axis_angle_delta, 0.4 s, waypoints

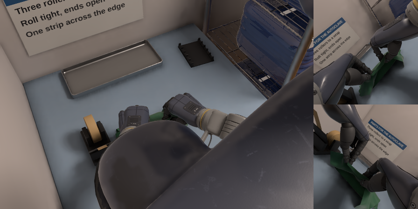R 427 18 903, 49 19 -85, 79 31 53, 0, tips 17 40 125, 23 49 125, 7 46 125, -10 43 56, -22 42 51. L 420 100 920, 33 -16 -93, -83 41 -37, 0, tips 16 -44 125, 27 -51 126, 4 -47 126, -10 -43 56, -22 -42 51. Base. Camera -54 265 1643, 57 -25 -78, -44 -90 -3

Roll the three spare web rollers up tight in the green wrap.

right position: -1.3 0.4 -0.2; thumb: 0.1 2.5 -1.0; index: -0.4 -1.2 -0.5; middle: -0.2 -1.0 -0.5; ring: 0.0 0.0 0.0; little: 0.0 0.0 0.0
left position: -1.8 0.4 -0.4; rotation: 0.56 0.83 -0.06 0.5; thumb: 0.1 -2.3 -1.0; index: -0.7 1.3 -0.6; middle: 0.0 1.0 -0.7; ring: 0.0 0.0 0.0; little: 0.1 0.0 0.0
base: -0.1 0.0 0.0
